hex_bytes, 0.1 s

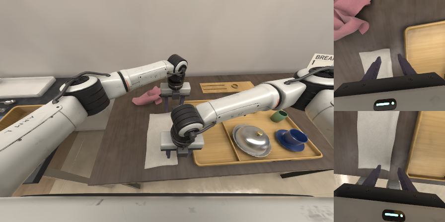R 44 474 145, 0 100 1, 100 0 4, 62. L 36 475 386, 0 100 0, 100 0 5, 62. Base. Head 0 52. Camera 1362, 0 78 62, 100 0 0

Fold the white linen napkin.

81C8047FD80D7F388C7BA7E37C77FE7F18057727B8800800800800800
